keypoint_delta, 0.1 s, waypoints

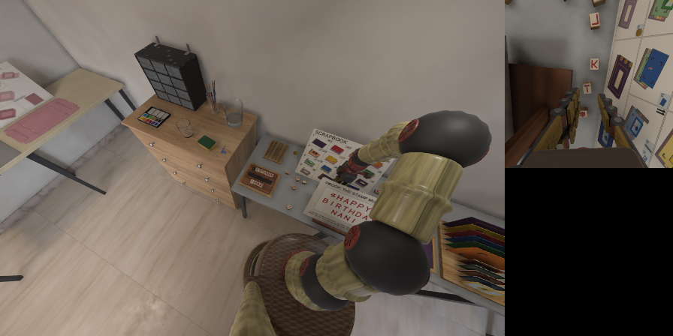R 458 859 392, -2 100 -1, 30 1 96, 31. Base. Camera 960, 0 86 50, 100 0 0

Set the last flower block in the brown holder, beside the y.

R544517473506501500502500501 B500500500
